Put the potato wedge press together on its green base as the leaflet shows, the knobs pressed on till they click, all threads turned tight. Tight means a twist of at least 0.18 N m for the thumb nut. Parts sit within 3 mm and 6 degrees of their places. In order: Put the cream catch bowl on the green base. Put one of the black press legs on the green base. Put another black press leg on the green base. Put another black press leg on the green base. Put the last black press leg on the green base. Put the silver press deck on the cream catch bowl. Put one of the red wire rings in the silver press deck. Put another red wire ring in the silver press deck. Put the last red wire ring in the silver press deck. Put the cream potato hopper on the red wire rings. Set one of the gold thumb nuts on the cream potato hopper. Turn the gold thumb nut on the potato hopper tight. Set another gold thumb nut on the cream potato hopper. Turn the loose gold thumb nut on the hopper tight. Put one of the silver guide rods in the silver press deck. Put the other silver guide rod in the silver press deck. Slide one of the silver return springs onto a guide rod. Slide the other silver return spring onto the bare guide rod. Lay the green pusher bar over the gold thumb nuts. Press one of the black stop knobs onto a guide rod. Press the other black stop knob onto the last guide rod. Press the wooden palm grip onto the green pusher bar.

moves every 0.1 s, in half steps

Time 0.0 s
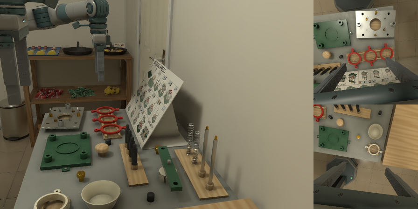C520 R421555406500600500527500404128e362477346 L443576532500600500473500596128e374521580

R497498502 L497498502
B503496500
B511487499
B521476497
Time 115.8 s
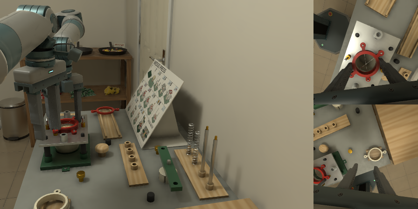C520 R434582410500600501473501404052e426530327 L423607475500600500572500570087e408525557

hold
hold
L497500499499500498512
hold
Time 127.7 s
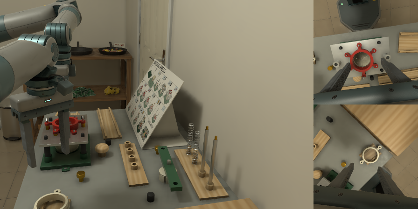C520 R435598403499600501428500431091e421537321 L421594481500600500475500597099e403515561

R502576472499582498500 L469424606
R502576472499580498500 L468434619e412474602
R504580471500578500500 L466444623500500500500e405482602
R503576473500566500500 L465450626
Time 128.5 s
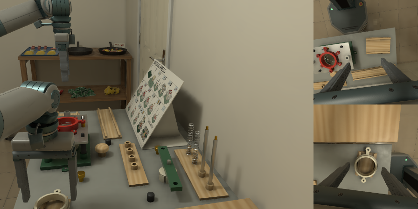C520 R436620396500600500400500490103e415547314 L410575525501600499475501597099e368511596

L463472633e386522567
L464478631e389526557
R497498499 L465486629e395532548
L470500611e412536539
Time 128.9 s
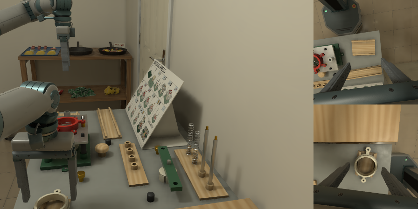C520 R436620396500600500401500490103e415547314 L404572549501600499475501597099e346516608

L477512584e438532526
L485516552e466522514
Le486508505
L497504507
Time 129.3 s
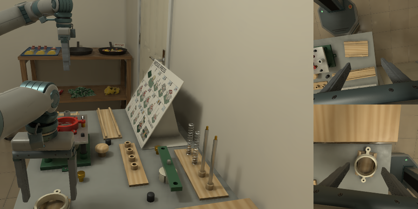C520 R436620396500600500401500490103e415547314 L402574558501600500475501597099e337521612

hold
hold
hold
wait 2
L498498497
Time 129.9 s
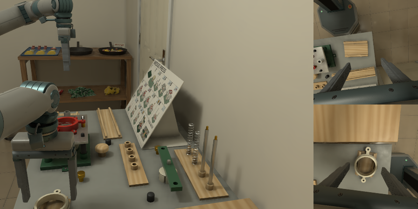C520 R436620396500600500401500490103e415547314 L402575558501600500475500597099e337520612

hold
hold
L499498498
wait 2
R498516501
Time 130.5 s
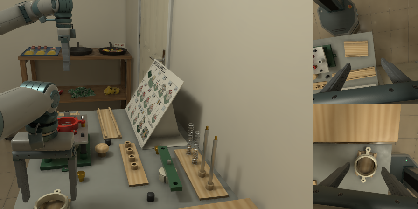C520 R436620396500600500401500490103e415547314 L402574558501600500475500597099e337520612

R498534501
R499544498
R499540498
R499526498
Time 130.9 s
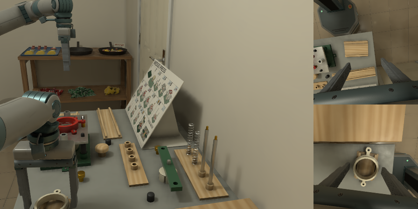C520 R436627396500600499401500490103e415550314 L402575558501600500475500597099e337520612

R498510501503500501500
hold
R497498499500500500474
hold
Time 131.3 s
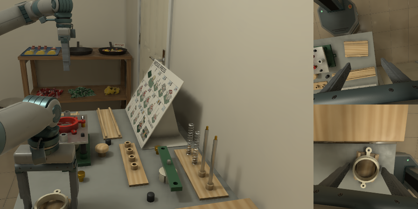C520 R436629396500600500401500490099e415551314 L402574558501600500475500597099e337520612

hold
hold
hold
hold
R498472504500492500500
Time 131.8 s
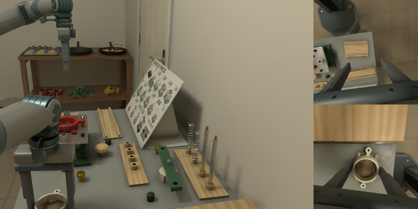C520 R436629396500600500401500489087e415551314 L402575558501600500475500597099e337520612

R497446509500482500500
R494420533502466499500
R488412560500450500500e549462546
R484416582500440500500e567460568
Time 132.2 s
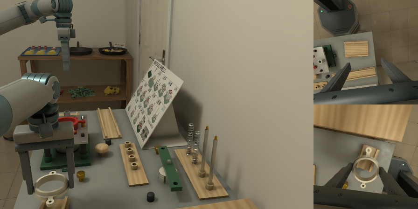C520 R435615403500600500406500467087e419547318 L402574557501600500475500597099e337520612

R481428593500434500500
R481442596500434500500
R481450596500434500500
R481458596500434500500
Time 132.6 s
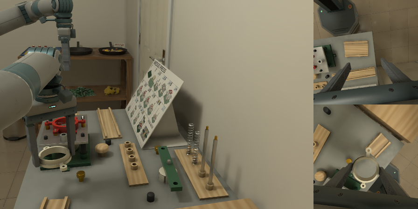C520 R433606418500600500424500435087e431541333 L402575558501600500475500597099e337520612

R481462596500434500500
R479468597501434502500e552480603
R480470598501434502500e547480606
R480472598502434499500e541480608
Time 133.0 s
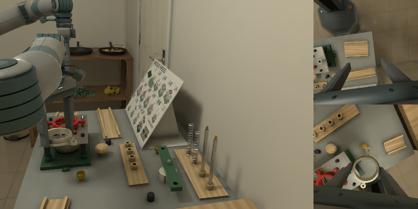C520 R429600436499600500457499410087e441537352 L402574558501600500475500597099e337520612

R480474601502434499500e536484612
R479476607502434499500
R478478612501436502500
R477482618500438500500
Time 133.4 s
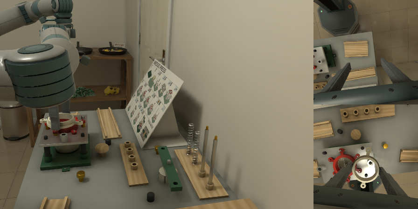C520 R426595458499600499502499400087e448534374 L402575558501600500475500597099e337520612

R477488618502444499500
R479502597502462499500
R485514566
R493514532
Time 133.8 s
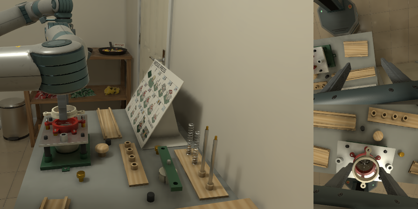C520 R423596475500600499523499403087e450535394 L402575558501600500475500597099e337520612

hold
hold
hold
hold
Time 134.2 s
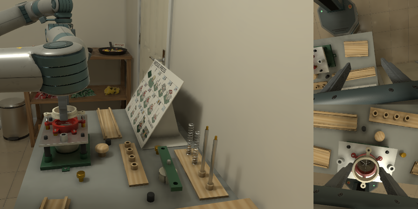C520 R423596475500600500523500403087e450535395 L402575558501600500475500597099e337520612

R499500498
R498502497500498500500
R497504495
R498506494
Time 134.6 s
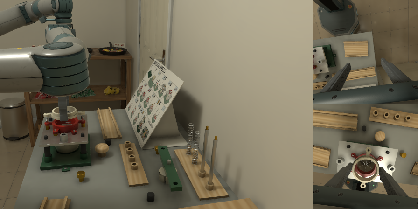C520 R422597475500600500524500403087e450536395 L402575558501600500475500597099e337520612

R499508496
R499510498
R499510498
R499508498
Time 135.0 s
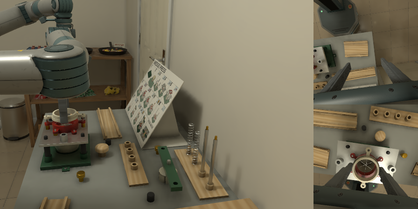C520 R423599475500600500524500403087e450537395 L402575558501600500475500597099e337520612

R498508497
R498508497
R498508497
R499506498
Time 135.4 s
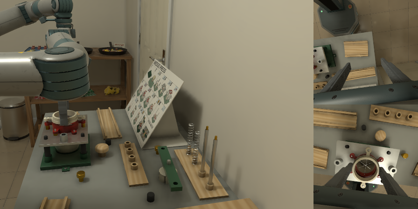C520 R423601475500600500524500403087e450538395 L402575558501600500475500597099e337520612

R499504498
hold
R499500498
R498500497
hold
R498500497
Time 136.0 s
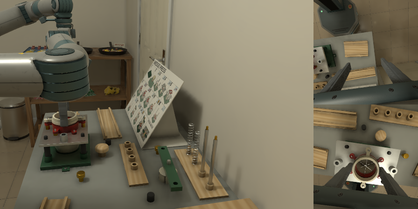C520 R423602475500600500524500403087e450539395 L402575558501600500475500597099e337520612

R498502497
R499502498
R499504498
R499504498
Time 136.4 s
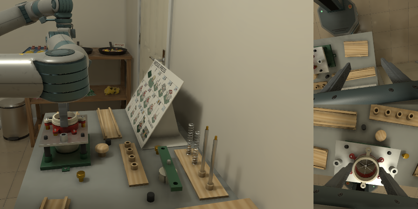C520 R423602475500600500524500403087e450539395 L402575558501600500475500597099e337520612

R499506498
Re500498500
hold
hold
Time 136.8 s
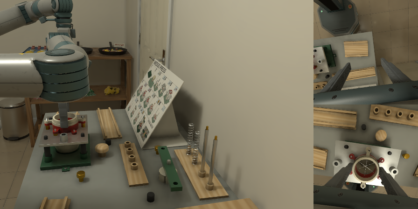C520 R423603475500600500524500403087e450539395 L402574558501600500475500597099e337520612

hold
R499500498502500499509
hold
R499500498500498500511 L498498494499498503500
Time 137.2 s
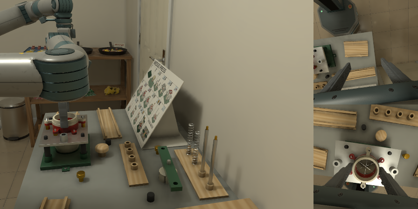C520 R423603475500600500524500403087e450539395 L402575558501600500475500597099e337520612

L501506477497486509500
R498500497501500502500 L504514453494472516500
L511524427489452527500
R499496496 L510530408482438534488
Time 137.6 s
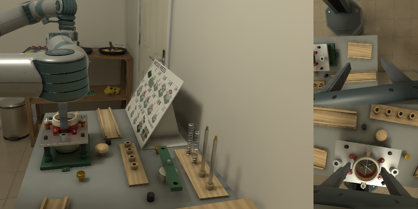C520 R422603475499600500524500403098e450539394 L403577551492600496461501592099e345519609

R499476498 L511532400476428539500
R499450496 L512530402469424536480
R506424484 L515528402464422532500e527530496
R517410464 L518526403460422527480e506538505
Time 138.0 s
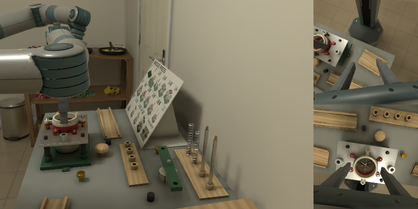C520 R423598475499600500524500403098e450535394 L405582536477594475428500569068e355522606

R534416430 L520526402458422524500e489544512
R551434402500498500479 L524526401456422518492e472552519
R564468381 L530528399453422513500e458556524
R565500375500498500461 L534528401451422507500
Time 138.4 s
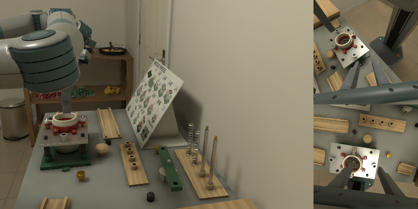C520 R431584459499600501525501403077e448529376 L410588516487578439402500521040e352530609

R561538380 L537534402451424500500
R555568394499498498489 L536538407457430493500
R546596412e474560409 L525542427469452494500
R536616429 L514540454482476495500
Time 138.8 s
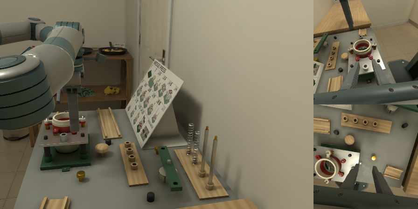C520 R441592442499600501526501403043e443538355 L416595501514562422402500482040e346540612

R525626449 L506528477
R516626467
R507606483 L498502497
R502578492501498497500
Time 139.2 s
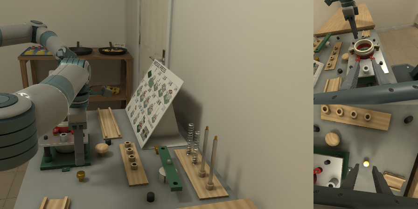C520 R446617433499600500526501404043e440550348 L417600497520557420403500476040e347542611

R498544497
hold
hold
hold
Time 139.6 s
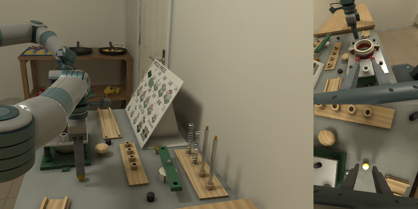C520 R445623433500600500527500404043e439554347 L417600497520557420403500476040e347542611

R499512498500502500500
R502524499
R499534498
R499530498
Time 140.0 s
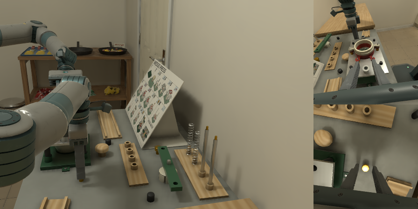C520 R446626433500600500526500404043e439556348 L417600497520557420403500476040e347542611

R497520499
hold
hold
R499498498500500500474
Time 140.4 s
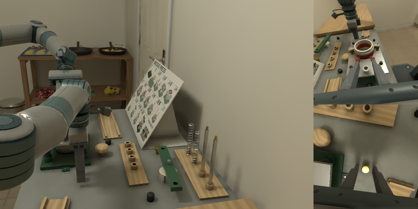C520 R446629433500600500526500404043e439557348 L417600497520557420403500476040e347542611

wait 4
R499498498500500500492
hold
hold
R498476501500496500500 L500512500
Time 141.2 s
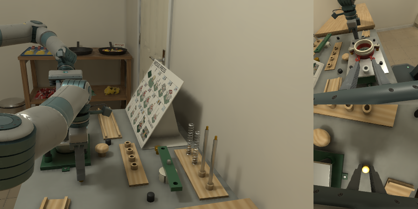C520 R446629432500600500526500404024e439557348 L417600497520557420403500476040e347542611

R498450504500488500500 L500524500
R496416515500474500500e513446515 L500532500
R492394530500462500500e519438531 L500530500
R488386552499450498500e527432554 L500520500
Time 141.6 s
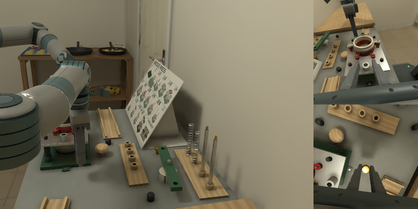C520 R445614436500600501543501410024e440550350 L417605497520557420403500476040e348545611

R484390572500444500500 L497510499502498499492
R480404587500440500500 L497502499
R479414600500440500500 L497496499500500500495
R476430609500440500500
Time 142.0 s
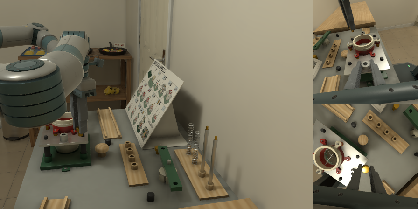C520 R442597452500600500573500431024e446539365 L417606497520557421403500476028e348545611

R476442616500442500500 L499498498500500500496
R475458619500446500500
R476472614502454499500 L499498498500500500490
R481494589502470499500 L499498498500500500491
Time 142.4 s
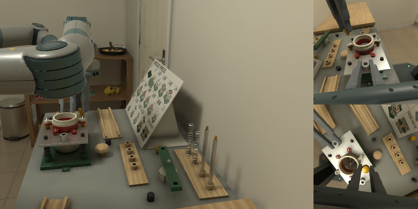C520 R438590473500600499591500458024e449535388 L417606497520557420403500476024e348545611

R486512558
R494516526 L499500498
hold
R499500498
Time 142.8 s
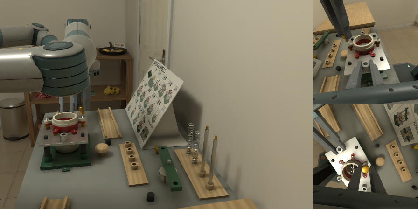C520 R437592479500600500592500461024e450536396 L417606498520557420403500476024e348545611

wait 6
R498498497
hold
hold
hold
R499500498
R499502498
R499506498
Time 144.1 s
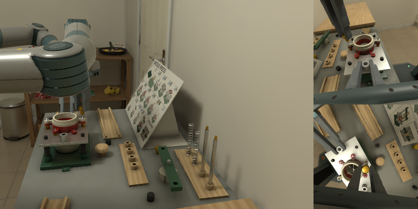C520 R437592479500600500592500461024e450536395 L417606498520557420403500476024e348545611

R499508498
R498508497e500498500
R498508497e500498500
R499508498e501502497
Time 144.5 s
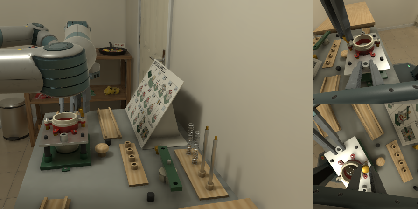C520 R437594479500600500592500461024e450536395 L417606498520557420403500476024e348545611

R499510498e501512502
R499508498e501510504
hold
R498500497
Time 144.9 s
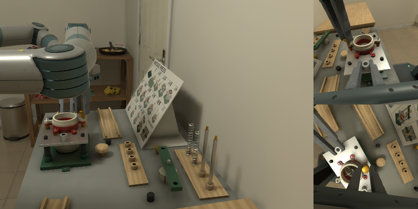C520 R437596479500600500592500461024e450537395 L417606498520557420403500476024e348545611

hold
hold
R498498497500544500504
R498498497500588500500
R498498497500618500500
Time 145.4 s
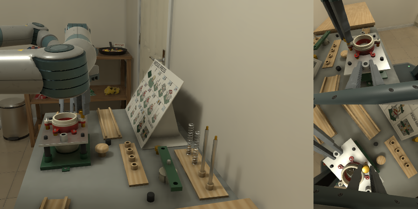C520 R437596479500600500580500441024e450537395 L417606498520557420403500476024e348545611

R498498497500624500500
R498498497500626500500e499488498
R498498497500628500500
R498498497500628500500
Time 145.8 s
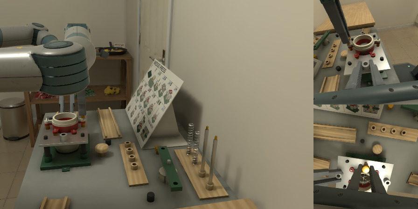C520 R437596479501600500515500401024e450535395 L417606498520557420403500476024e348545611

R498498497500628500500
R498498497500626500500
R498498497501626502500
R498498497501626502500
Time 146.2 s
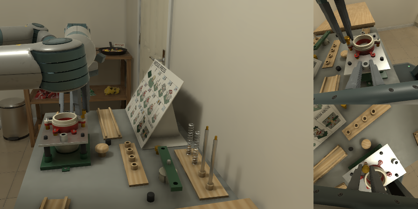C520 R437596479500600500440500420024e449534395 L417606498520557420403500476024e348545611

R498498497500628500500e499484498
R498498497500628500500
R499498498500628500500
R499498498500626500500
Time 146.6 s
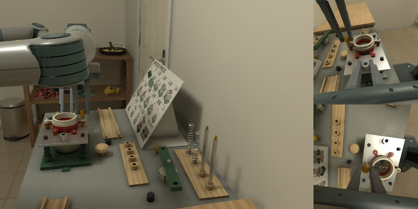C520 R437596479500600500401500487024e449531395 L417606498520557420403500476024e348545611

R499498498500626500500
R499498498500626500500
R499498498500628500500e498486501
R499498498500628500500
